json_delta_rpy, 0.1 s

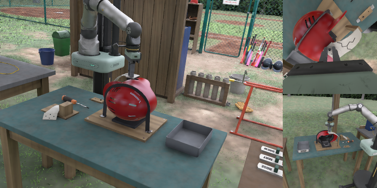R 371 551 252, -1 0 -100, -65 -76 0, 15. Base. Camera 1489 1198 656, -83 -43 -37, -49 87 8

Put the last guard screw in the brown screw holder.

{"arm": {"rotation": {"roll": 0.1, "pitch": 0.1, "yaw": -11.1}}}
